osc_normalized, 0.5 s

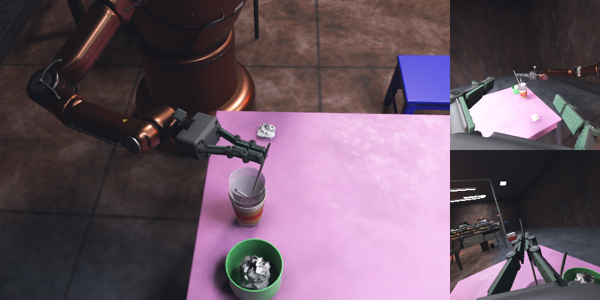R 834 -360 769, 93 32 15, 32 -95 0, 5. L 539 127 899, 38 -92 -7, -86 -33 -39, 138. Camera 1327 -770 1543, -54 36 -76, 63 77 -8

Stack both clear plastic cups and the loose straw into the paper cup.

[-0.048, -0.005, -0.301, 0.000, 0.000, 0.000, 0.90, 0.000, 0.000, 0.000, 0.000, 0.000, 0.000, -1.00]
